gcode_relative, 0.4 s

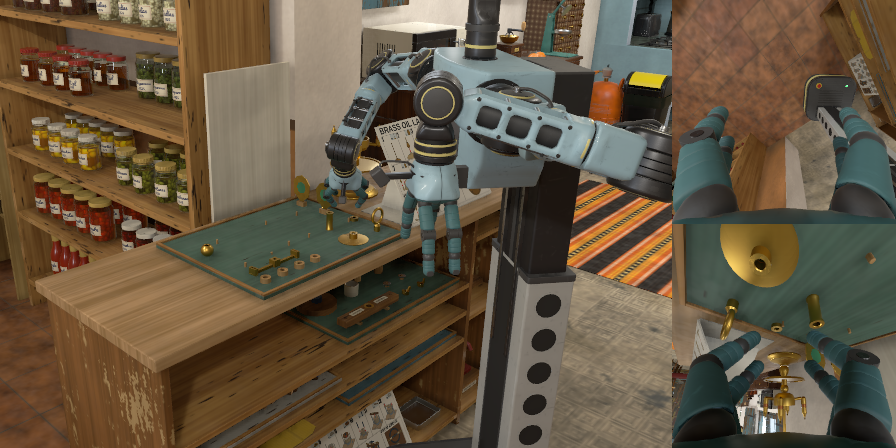R 237 -415 111, -15 -60 -79, 97 -24 0, 47, tips 19 -32 131, 19 32 131, -19 31 131, -19 -31 131. L 263 429 335, 0 0 -100, 0 -100 0, 112, tips 19 66 131, 19 -66 131, -19 -66 131, -19 66 131. Base. Camera 552 1350 751, -15 -92 -37, -99 16 1

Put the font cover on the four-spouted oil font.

T1 G91 G1 X-6.3 Y30.2 Z-22.5 A-0.5 B0.0 C1.3 S47.6
T2 G91 G1 X0.2 Y0.3 Z-0.2
